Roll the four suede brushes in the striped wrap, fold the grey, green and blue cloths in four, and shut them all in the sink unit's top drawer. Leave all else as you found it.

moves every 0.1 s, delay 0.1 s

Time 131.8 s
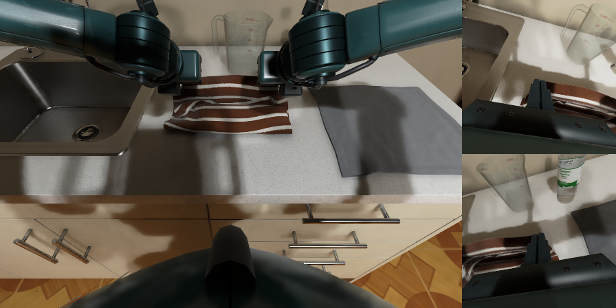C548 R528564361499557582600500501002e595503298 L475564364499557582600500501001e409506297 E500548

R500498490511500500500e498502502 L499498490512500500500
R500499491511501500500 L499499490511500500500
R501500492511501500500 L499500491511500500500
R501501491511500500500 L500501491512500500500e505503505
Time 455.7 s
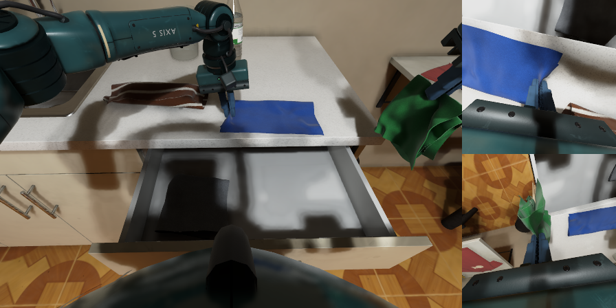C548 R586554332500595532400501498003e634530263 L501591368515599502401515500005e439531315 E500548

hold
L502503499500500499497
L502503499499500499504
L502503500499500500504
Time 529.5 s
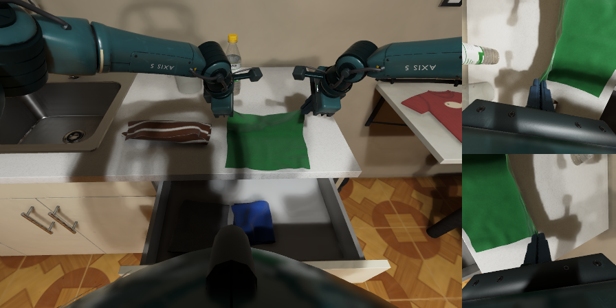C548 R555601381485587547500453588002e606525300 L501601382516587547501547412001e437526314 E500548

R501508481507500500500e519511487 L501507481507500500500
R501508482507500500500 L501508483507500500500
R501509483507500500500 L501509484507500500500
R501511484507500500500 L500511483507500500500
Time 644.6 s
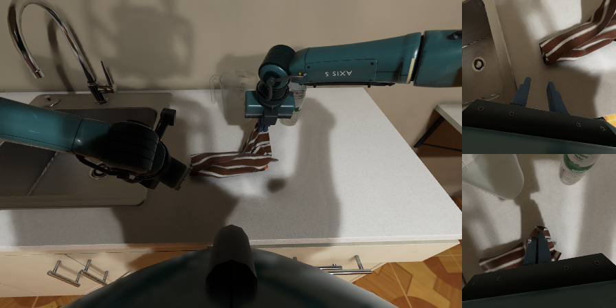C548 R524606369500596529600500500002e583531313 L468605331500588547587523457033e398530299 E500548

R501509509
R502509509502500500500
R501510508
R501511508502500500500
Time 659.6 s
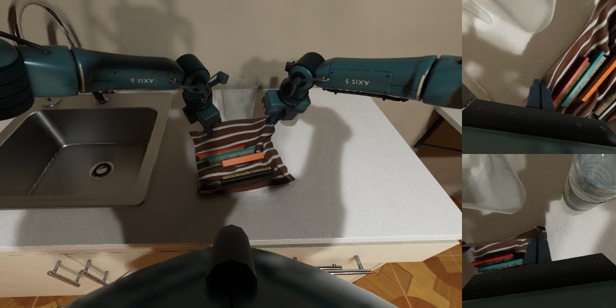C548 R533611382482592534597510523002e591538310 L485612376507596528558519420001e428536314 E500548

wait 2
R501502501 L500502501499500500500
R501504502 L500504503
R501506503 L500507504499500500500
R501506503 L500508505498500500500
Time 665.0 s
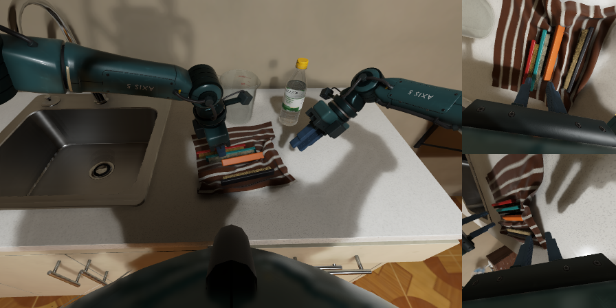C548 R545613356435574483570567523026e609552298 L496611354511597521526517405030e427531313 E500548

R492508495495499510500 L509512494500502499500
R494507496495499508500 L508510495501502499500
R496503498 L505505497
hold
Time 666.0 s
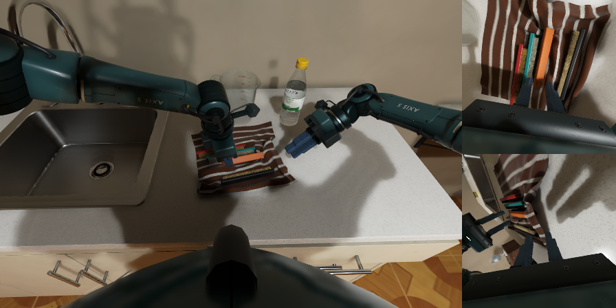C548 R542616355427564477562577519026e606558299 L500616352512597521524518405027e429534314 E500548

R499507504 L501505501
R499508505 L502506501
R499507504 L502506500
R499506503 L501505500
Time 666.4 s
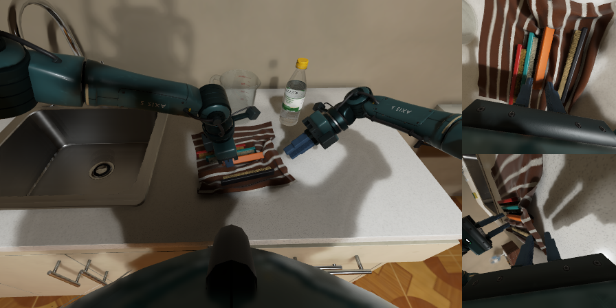C548 R542619357427564477561577519023e603560301 L500618352512597521524518405027e430535314 E500548

R498504502 L501504501
R496503500 L501504501
R494502498 L501505501
R491502497 L500505501
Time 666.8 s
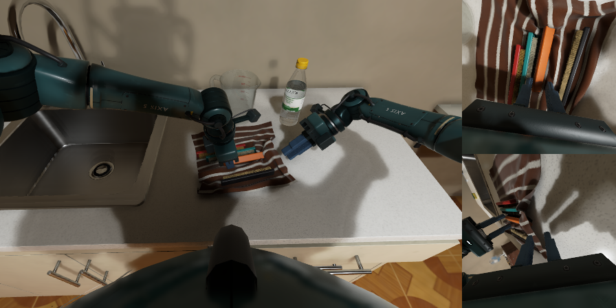C548 R540620356427564477561577519023e602560301 L501620353512597521524518405027e431537314 E500548

R490501497 L500504500
R490501498 L500504500
R492501498e499498501 L500503501
R493501498e499497502 L500503501
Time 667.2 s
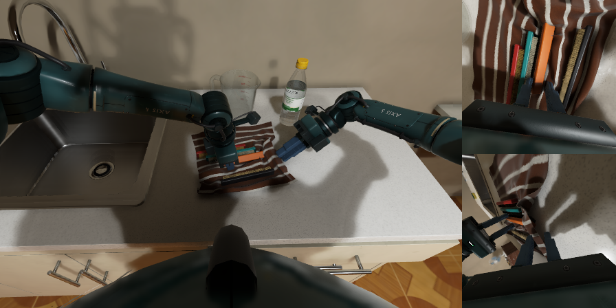C548 R536621355427564477562577519023e602560302 L501621353512597521524518405027e431538315 E500548

R496500499
R499500500 L500502500
hold
R500500501500500500497 L500502500499500500497
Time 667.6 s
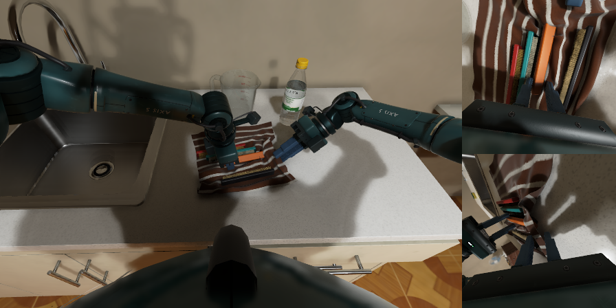C548 R535621355427564477561577519023e601560302 L501621353512597522524518405027e431538315 E500548

hold
R499500500
hold
R500500500500500500495 L500502499499500500495
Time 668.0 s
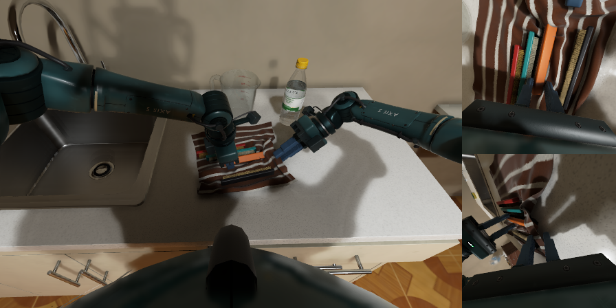C548 R535621355427564477561577519020e601560302 L501621353512597521524518405024e431538315 E500548

hold
R500500500500500500497 L500503499500500500495
hold
L499503499499500500495
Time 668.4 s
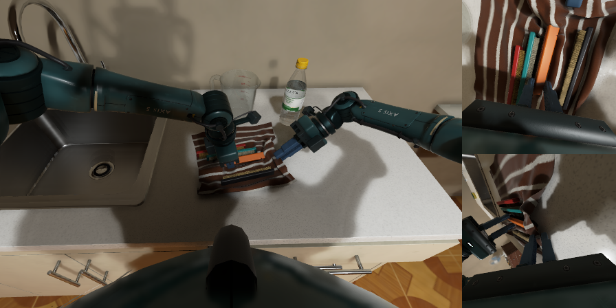C548 R535621355427564477561577519012e601560302 L501621354512597522524519405021e431538315 E500548

hold
R500500500500500500497 L499504498499500500504
R500500500500500500504
R500500500500500500506
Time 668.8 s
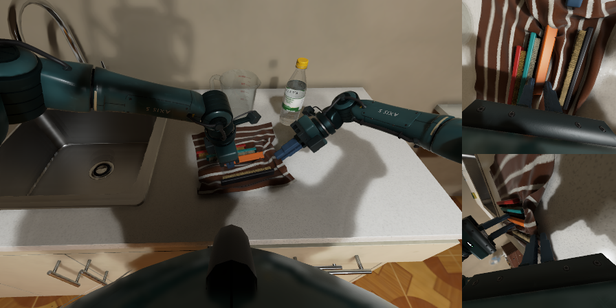C548 R535621355427564477561577519003e602560302 L501621354513597522524519405020e431538315 E500548

hold
R500500501500500500504
hold
R500500500500500500497
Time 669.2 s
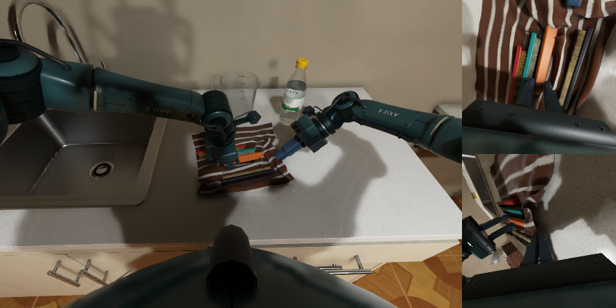C548 R535621355427564477561577519004e601560302 L501621354513597522524519405020e431537315 E500548

hold
hold
hold
hold
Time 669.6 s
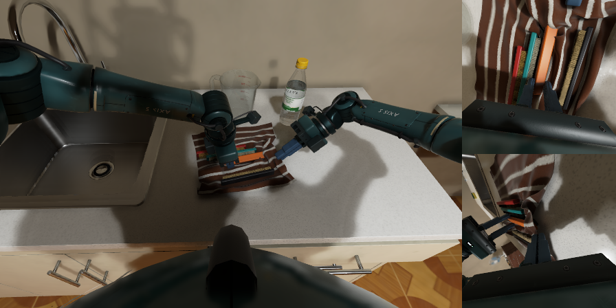C548 R535621355427564477561577519002e602560302 L501621354513597522524519405020e431537315 E500548

R500500500500500500504
hold
hold
hold
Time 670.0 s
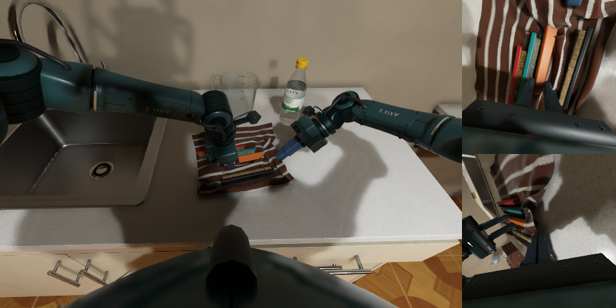C548 R535621355427564477561577519002e602560302 L501621354513597522524519405020e431537315 E500548

hold
hold
hold
hold
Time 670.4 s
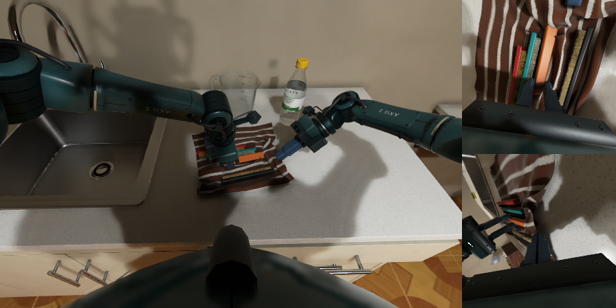C548 R535621355427564477561577519002e602560302 L501621354513597522524519405020e431537315 E500548

hold
hold
hold
hold
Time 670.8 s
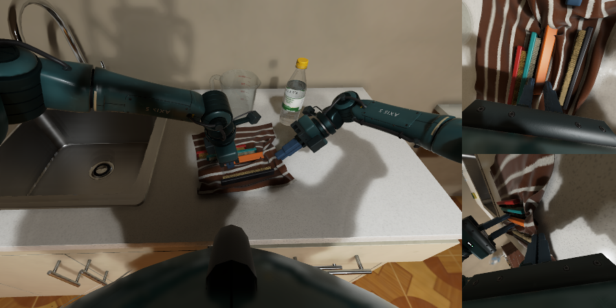C548 R535621355427564477561577519002e602560302 L501621353513597522524519405020e431537315 E500548

hold
hold
hold
hold
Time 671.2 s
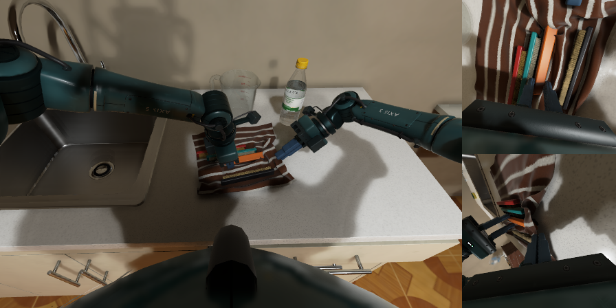C548 R535621355427564477561577519002e602560302 L501621353513597522524519405020e431538315 E500548

hold
hold
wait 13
L500503499
R501500501 L500501499
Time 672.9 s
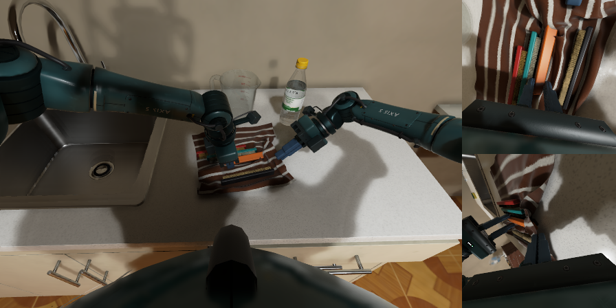C548 R535621355427564477561577519002e602560302 L501621353513597522524518405020e431537315 E500548

R503500501 L500500499
R503500501 L500498500
R504500501 L499497500
R504500501 L499497500
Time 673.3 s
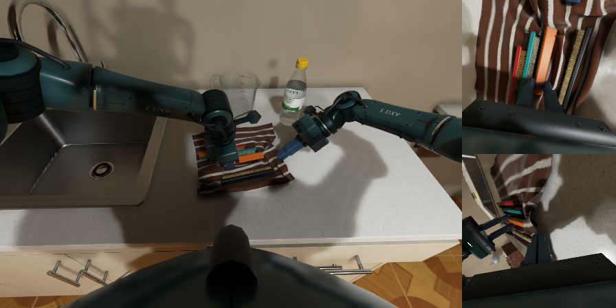C548 R536620356427564477561577519002e602560302 L501620353512597521524518405019e431537315 E500548

R504501501 L500498500
R505501501 L500498500
R506501501 L499498500
R507500502
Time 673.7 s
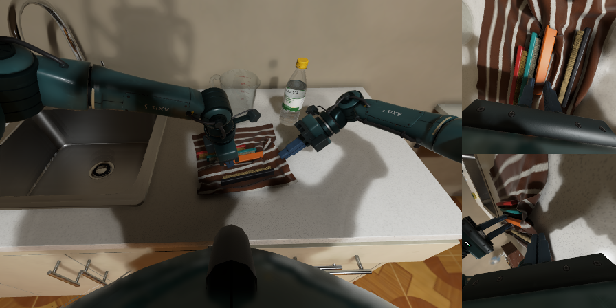C548 R538621356427564477561577519002e602560302 L501620353513597521524518405019e431537314 E500548

R508500502 L498499500
R509501502 L497499500
R509501502 L497499499
R509501502 L497500499
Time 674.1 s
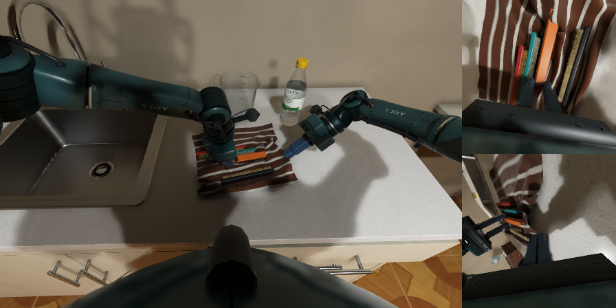C548 R541621357427564477561577519002e602560301 L500619353513597521524518404019e430536314 E500548

R509501502 L496500500
R508501502 L496500500500499501504
R508501502 L495500500
R507501502
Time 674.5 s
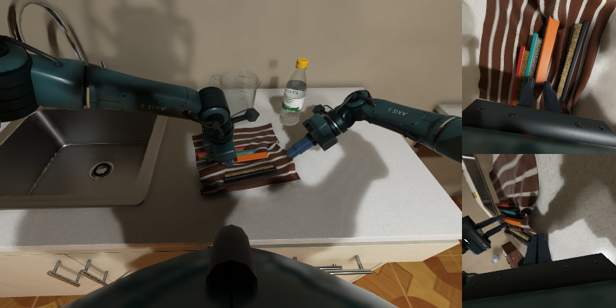C548 R544621358426564477561577519002e602560302 L500619353513597521524518404019e429536314 E500548

hold
R504500501
hold
hold
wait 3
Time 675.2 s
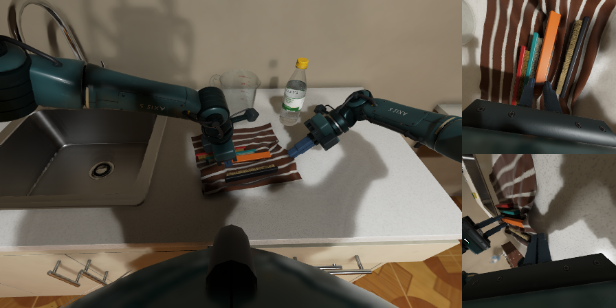C548 R544621358427564477561577519002e602560302 L500619353513597521524518404019e429536314 E500548

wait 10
L497501500
L498502500
L499503501
L499504501
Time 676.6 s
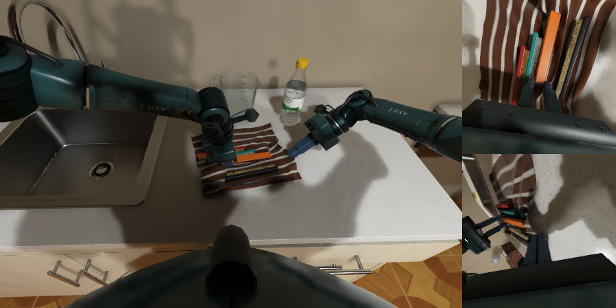C548 R544621358427564477561577519002e602560302 L500619353513597521524518405019e430536314 E500548

L499504500
hold
L498502500
L498502499499499501510
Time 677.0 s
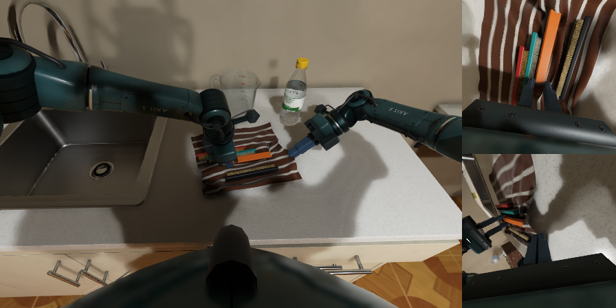C548 R544621358427564477561577519002e602560302 L500620353513597521524518405019e430537314 E500548

L498502498499499501509
R502500500 L499501498
L500499499
L500498500
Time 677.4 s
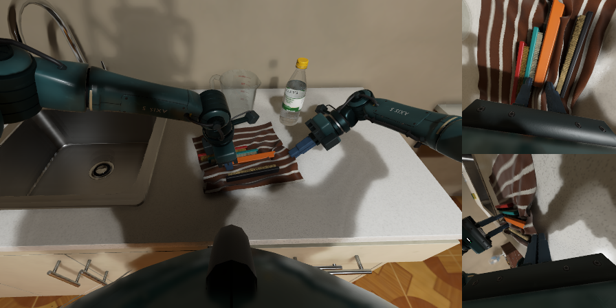C548 R545621358427564477561577519002e602560301 L500620352512597521525517405028e430537314 E500548

L501496500
L501495500
L500496500
L500497500
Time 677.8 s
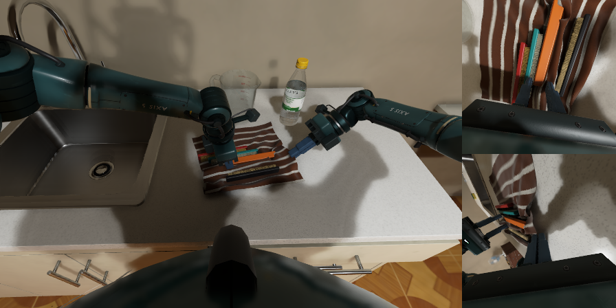C548 R545621358427564477561577519002e602560301 L500619352512597521525517405028e430536314 E500548

L500498500
hold
hold
L499495502499501499505
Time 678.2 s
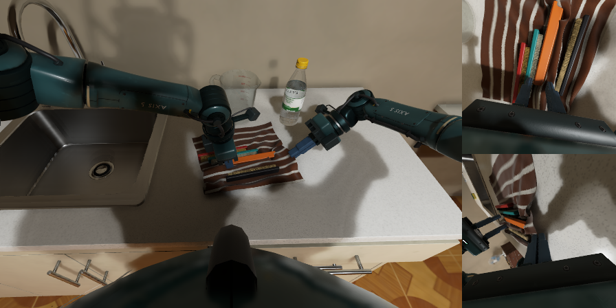C548 R545621358427564477561577519002e602560301 L500618352512597521525517405028e430536314 E500548

L497491503497501499511
L495491504496500499500
L494493505495500499507
L493496506495500499500
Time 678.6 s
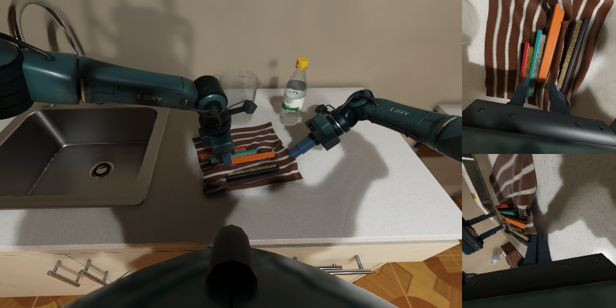C548 R545621358427564477561577519002e602560301 L498614354514598515524511404046e428535314 E500548

L491499506495501499506
L489501506495501499500
L488501507495500499504
L489502506495500499500
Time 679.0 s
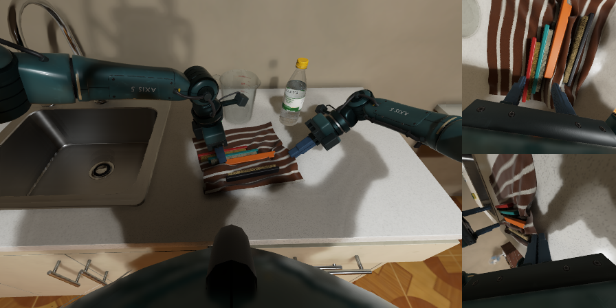C548 R545621358427564477561577519002e602560301 L493614357516598507523504403056e425538313 E500548

L491501505497501499500
L495501503
L498500501499500500500
hold
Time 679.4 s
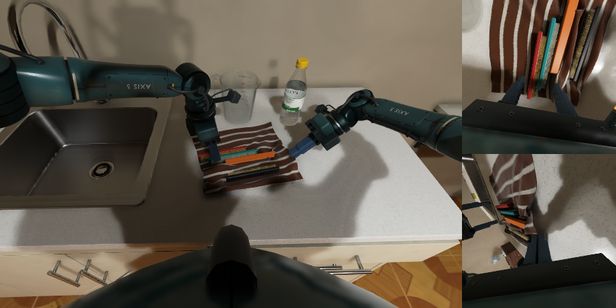C548 R545621358427564477561577519002e602560301 L491615358517598504523500403056e424539313 E500548

hold
L501503501500499500495
L501506502500497500500
L502508502500497500496e505500501
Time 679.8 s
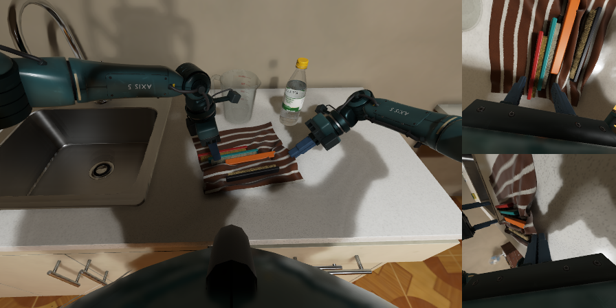C548 R545621358427564477561577519002e602560301 L491616359517598504525500403051e425540313 E500548

L502508502501498500495
L502508502501498500500
L501508500
L501507500
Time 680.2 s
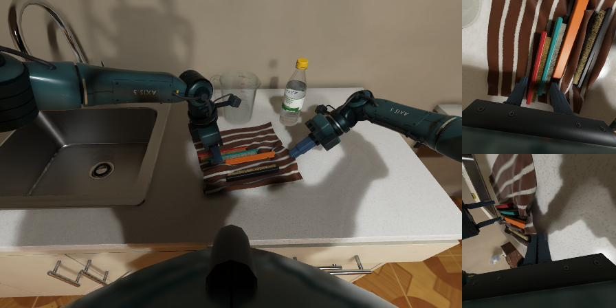C548 R545621358427564477561577519002e602560301 L492620359517598505527500404046e427541314 E500548

L501506500
L501505500
L500504500
L500503500
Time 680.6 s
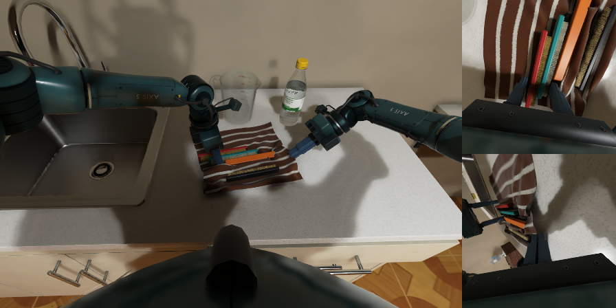C548 R545621358427564477561577519002e602560301 L492622359517598505527500404046e427542314 E500548

hold
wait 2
L500499500500500500496
hold
L500500500500500500496
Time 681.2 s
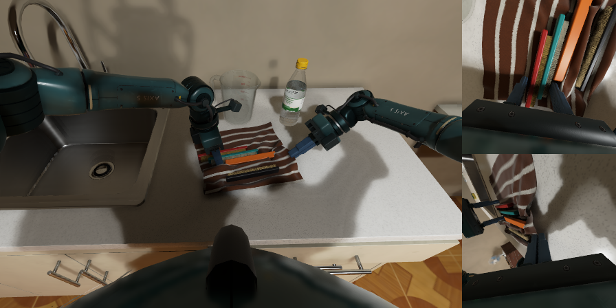C548 R545621358427564477561577519002e602560301 L492622359517598505527500404042e427542314 E500548

L500500500500500500496
hold
L500500500500500500496
hold
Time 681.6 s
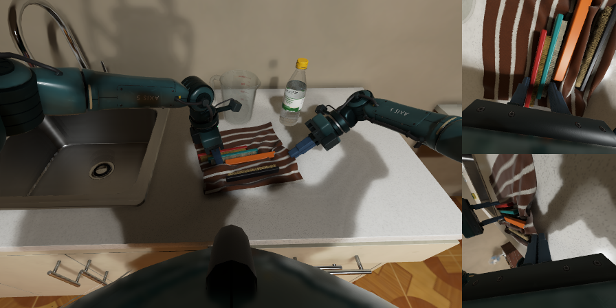C548 R545621358427564477561577519002e602560301 L492622359517598505527500404037e427542314 E500548

L500500500500500500496
hold
hold
hold
L500500500500500500505
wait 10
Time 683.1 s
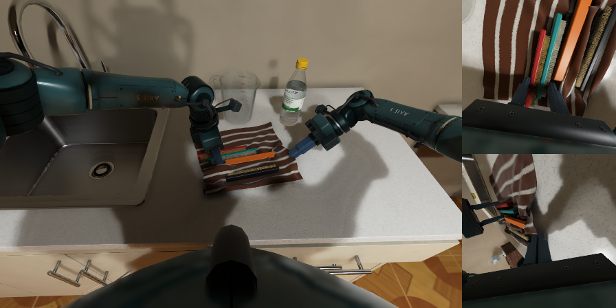C548 R545621358427564477561577519002e602560301 L492622359517598505527500404036e427542314 E500548

hold
hold
hold
hold
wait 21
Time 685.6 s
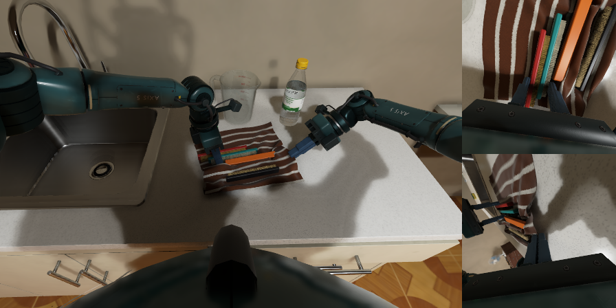C548 R545621358427564477561577519002e602560301 L492622359517598505527500404036e427542314 E500548

hold
hold
hold
hold
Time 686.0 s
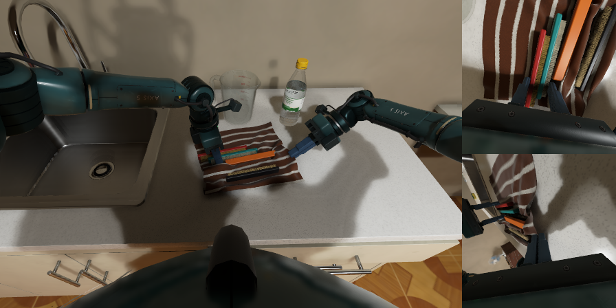C548 R545621358427564477561577519002e602560301 L492622359517598505527500404036e427542314 E500548

hold
L500497500
L500494500
L500492500
L500491500
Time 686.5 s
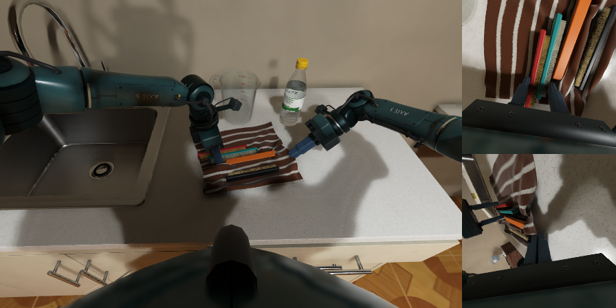C548 R545621358427564477561577519002e602560301 L492621359517598505527500404036e427541314 E500548

L500492500
L501494501
L505496503
L509497505
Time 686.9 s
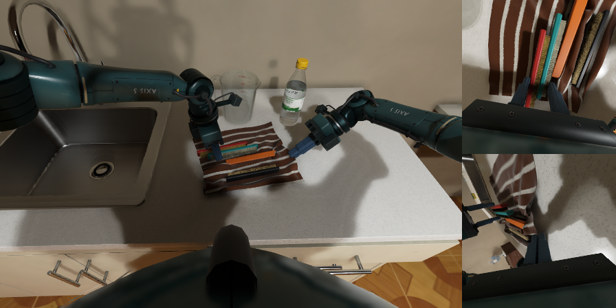C548 R545621358427564477561577519002e602560301 L493617360517598505527500404036e428540314 E500548

L512499507
L514499508
L512499507
L510500505
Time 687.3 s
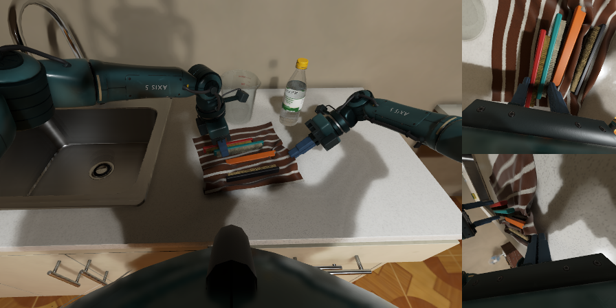C548 R545621358427564477561577519002e602560301 L498617363517598505527500404036e434541315 E500548

L510501504
L509502504
L508502504
L507502504
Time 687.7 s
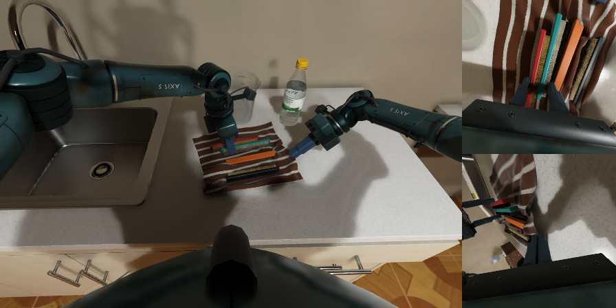C548 R545621358427564477561577519002e602560301 L502618365517598505527500404036e438542316 E500548

L506502503
L504501503
L502500502
L501500500
